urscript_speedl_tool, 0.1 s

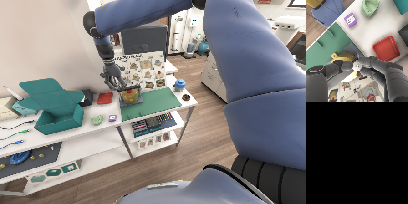R -238 423 549, 0 100 0, -90 0 43, 14, tips 0 -21 158, 15 12 159, -15 19 161. Camera 559, 0 71 71, 100 0 0

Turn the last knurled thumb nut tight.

speedl(in_tool([0.001, 0.001, 0.000, 0.05, -0.01, -0.09]), a=5)
rq_move(255)
set_thumb([0.000, -0.060, 0.020])
set_index([0.000, 0.030, 0.010])
set_middle([0.000, 0.070, 0.040])
